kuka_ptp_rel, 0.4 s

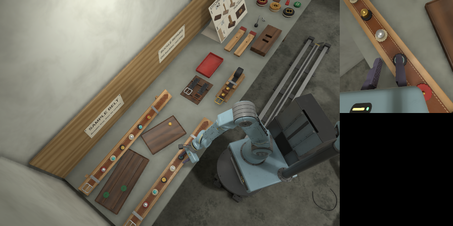R joints 25 22 7 138 133 34 6, 518 -85 54, 74 11 -67, 15 -99 0, 32. Torso joints 447. Base. Camera 639 283 1419, -9 -44 -89, -96 29 -5

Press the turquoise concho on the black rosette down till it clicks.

PTP_REL {A1 -0.53, A2 1.25, A3 -0.64, A4 -0.04, A5 0.67, A6 1.20, A7 -1.53}
